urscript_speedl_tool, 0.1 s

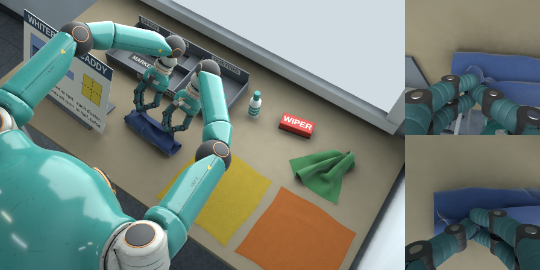R -69 1197 769, -48 81 -34, -72 -15 68, 0, tips 0 -4 146, 12 6 146, -12 7 147. L -166 1198 854, -45 81 -37, 74 11 -66, 0, tips 0 7 146, 12 -3 146, -12 -4 146. Base. Camera 1264, 2 85 53, 100 -3 0

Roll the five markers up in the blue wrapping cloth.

speedl(in_tool([-0.027, -0.002, 0.003, 0.05, 0.13, 0.01]), a=5) # right
rq_move(254) # right
set_thumb([0.000, 0.000, 0.000]) # right
set_index([0.000, 0.000, 0.000]) # right
set_middle([0.000, 0.000, 0.000]) # right
speedl(in_tool([0.024, -0.001, 0.004, -0.05, -0.14, 0.01]), a=5) # left
rq_move(255) # left
set_thumb([0.000, 0.000, 0.000]) # left
set_index([0.000, 0.000, 0.000]) # left
set_middle([0.000, 0.000, 0.000]) # left
set_base([0.000, 0.000, 0.00])
